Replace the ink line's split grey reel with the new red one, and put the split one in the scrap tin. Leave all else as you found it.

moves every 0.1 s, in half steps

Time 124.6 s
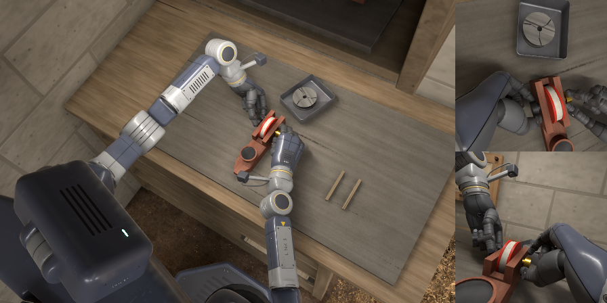C563 R501777394489562578548435559014t515525625i516565625m506543574r490540566l479539560e501772261 L487778407508558419455430445013t515473624i515432625m506457574r490460566l479461560e414739381

R499510494i500495500 L499500498494500506500t500497499i500504499r500500499l500500499
Rt500502500i499499500 Lt501492498i501508498m500500497r500500497l501500497
R501500497498500501500t500506499i500495498m500500499r500500499l500500499e502500504
R502496499492500507500t501510498i501491497m500500497r500500497l500500497 L499498498509500495500i501508498m500500497r500500497l501499497
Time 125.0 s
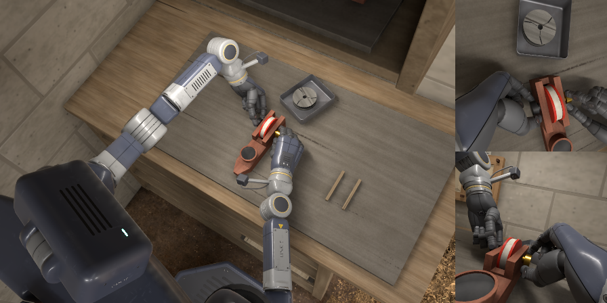C563 R501778393490561579547433558010t515528624i515564625m506543574r490540565l479539559e495773260 L487778407507556418456427447012t515472624i515433625m506457571r490460564l479461557e415737382

R503494501483500514500 L498498496519500485500m500500497r500500497l501499497
R505496502473500522500m500500497r500500497l501500497 L495496496529500477500m500500497
R505498502464500529500m500500497r500500497l501501498 L494494494536500471500m500500497r500500497l500500498
R504498503457500533500m500500497l501501498 L493496492543500465500
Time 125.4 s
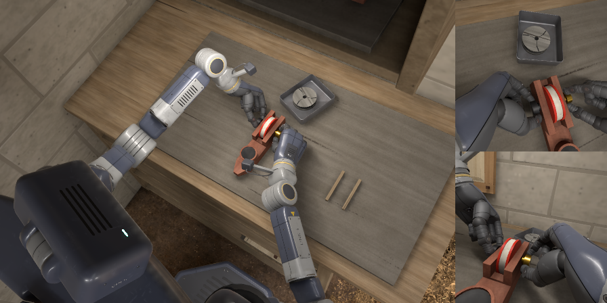C563 R502777394477574564557457570009t516529624i516562625m506544570r490540561l479540556e516766266 L487778407519572433445452432012t516472624i515434625m506457568r491460560l479460554e405747377

R505500504452500538500t500508498m500500497r500500497l500500498 L493496492545500462500t500492498m500500497r500500497l500500498
R506502506447500541500e588408573 L493496492549500460500
R506502506445500542500m500500497r500500497l500500498e567410573 L494496489550500459500m500500497r499499498l500499498
R506502506448500542500e541424566 L494498489551500456500
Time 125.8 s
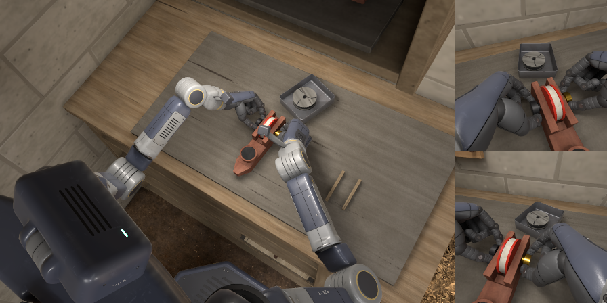C563 R502778394454582533563504578009t516529624i516563625m506544566r491540558l479540553e535747281 L487778406543582463437498423012t516472624i515433625m506457564r490460558l479460552e394763360

R505504504448500542500m500500497r499501498l500501498 L493498492551500456500
R505506504448500542500 L494500489550500459500m500499499r500499499l500499499
R503506505451500540500m500501498 L495504491547500461500
R502508504455500538500r500501499l500501499 L495506491545502462500
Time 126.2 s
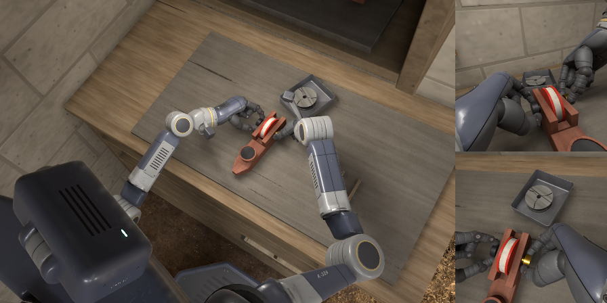C563 R503778394430571504554551567010t516529624i516563625m506544564r490541557l479541552e536736295 L487777405568573492443545431011t517471624i515434625m506456563r490459557l478459551e390772336

R501508502459500534500 L496508493541500466500t498494499m500499499r500499499
R499506503464500529500t500507498i501493498 L498508496535498472500t498495499
R496504502477500520500t500503499i500497499 L497508499522500481500t499498500i500502500
R495502498489500508500t500499500i500501500r500499501l500499501 L498508501509500491500t500501500i500499500m500501501r500501500
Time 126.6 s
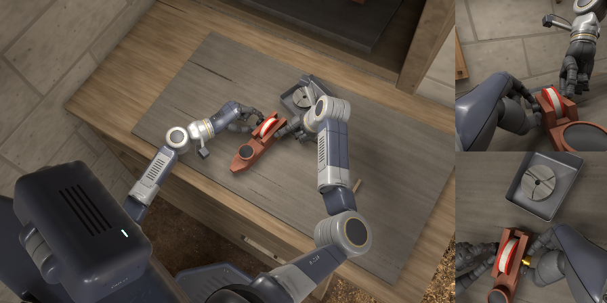C563 R503778395418556489543573553011t515528624i515563625m506545563r490542556l478542551e531731306 L486777405580560507454568443011t517470624i515434625m506455562r490458556l478459551e391774325

Rt500498500i500502500 Lt500503500i500498500
Rt500497500i500503500 Lt500504500i500497500
Rt500496500i500504500 Lt500504500i500496500
R499500498502502499500t500496500i500506500m500500502r500500502l501500502 Lt500503500
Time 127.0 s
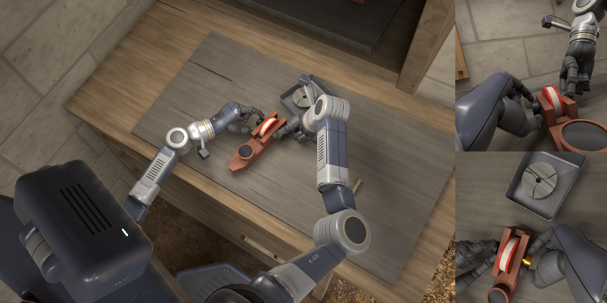C563 R502778394418556489543574552016t515525624i515567625m506545563r490541557l478541552e531731307 L486778406580560507454568443016t517474624i515430625m506456563r490459556l478459551e391774325

Rt500497500m500500506r500500504l501499504 L501498497t500502500
Rt500498500r500499504l500499503 Lt499503500i500499500m500500505r500501504l500501504
Rm500500506r500500505 Lt499504500i500499500m500501507l500501503
Rm500500502r500500504l500500502 Lt499503501m500501507r500500506l500502506
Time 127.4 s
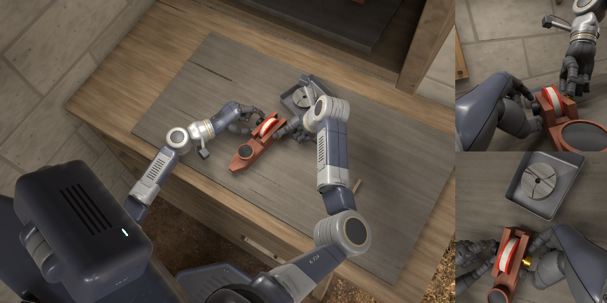C563 R502778395418556490543573553021t515523624i515571625m506544570r490540563l478540556e531731306 L486778406580560507454568443020t516478624i515428625m506457569r490460560l478460554e391774325

R503498496t500493500i499506500m500500502 L497498499t499507501i500494501m500500506r500500504l500500503
R510492485t500487500i499513500m500500502r500500502 L490492508501500502500t499512500i500488500r500501503l500500503
R518482474503500494500l500500502e525496475 L479482516500500504500t499511500r500500502
R520472466511500483500i500507500m500499503 L468468520500498512500t500507500r500500502l500500502
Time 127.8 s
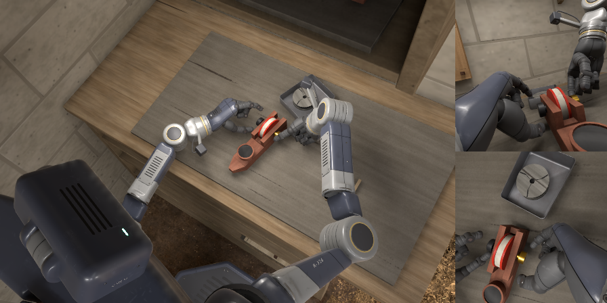C563 R505776391420559491546570554038t515511624i514583625m506544572r490540566l478540558e534731303 L483776408578562507452567443037t515489624i515417625m506457574r490460564l478460558e390774326

R515462460516498471500 L460454518499496519500i500498500m500500501
R504456457523498458500l501500501 L453438514499494530500r500500502l501501502
R497452456527500449500l501499501 L451428511496492539500l501501501
R493450458530500447500e532478455 L448424510496490543500
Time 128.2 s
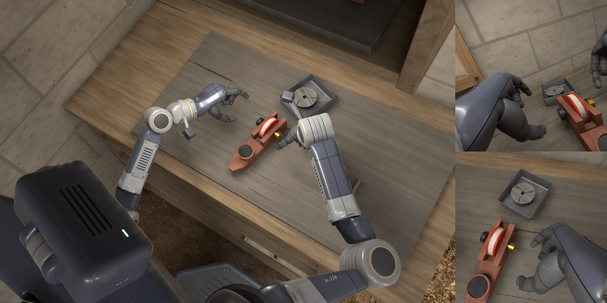C563 R508769384440580502563546563040t515509624i515584625m506543574r490540566l479539559e542730290 L474764411564576509442555440039t515491624i515416625m506457574r490460566l479461560e389773333

R491452459529498445500 L450428509496490543500e479474594
R493454458527498446500 L459442509497490536500
R493456458527498446500 L469458506496492525500
R492458456529498445500 L487478501498498513500
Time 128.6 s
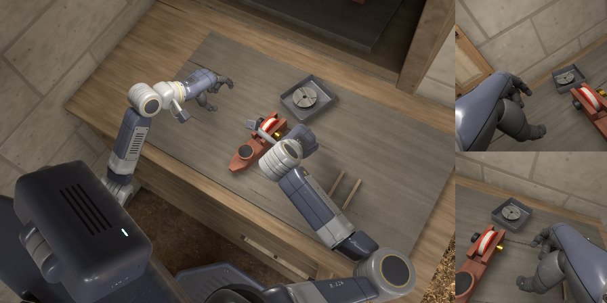C563 R508758374482595524572496569040t515509624i515584625m506543574r490540566l479539560e547725284 L464751413540591511434536434039t515491624i515416625m506457574r490460566l479461560e385767350

R491460459528498448500e508480498 L496494497
R495464466524500457500e505480504
R495474475518500470500e501486506
R498488488509500484500
